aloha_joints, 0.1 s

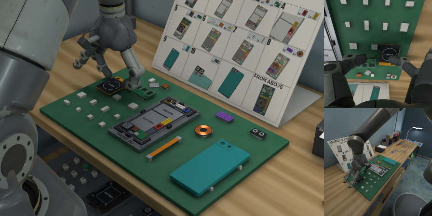R joints -21 46 27 91 -41 58 -53, 523 386 53, 0 0 -100, -9 100 0, 50, tips 0 -38 160, 30 123 159, 0 35 162, -30 124 157. Torso joints 776. Base. Camera -72 -533 692, 52 65 -55, 77 -63 -2
[-0.360, 0.794, 0.473, 1.590, -0.707, 1.009, -0.931, 0.33, 0.000, -0.038, 0.160, 0.030, 0.123, 0.159, 0.000, 0.035, 0.162, -0.030, 0.124, 0.157, 0.776, 0.000, 0.000, 0.000]

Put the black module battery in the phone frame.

[-0.388, 0.820, 0.469, 1.540, -0.715, 1.033, -0.929, 0.33, 0.000, -0.038, 0.160, 0.030, 0.125, 0.157, 0.000, 0.035, 0.162, -0.030, 0.125, 0.157, 0.776, 0.000, 0.000, 0.000]
